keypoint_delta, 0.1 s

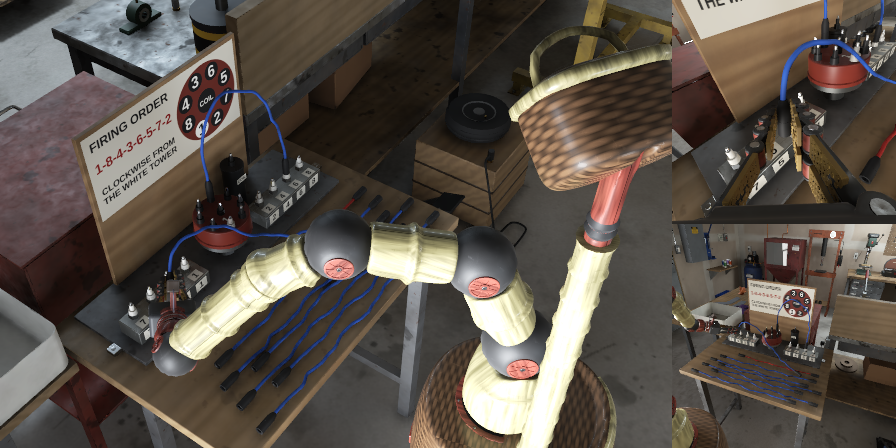R -356 1302 1142, -22 35 91, 98 11 19, 16. Base. Camera 1440, 0 70 71, 100 0 0

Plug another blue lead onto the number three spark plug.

R506515539478449500445442502 B500500500
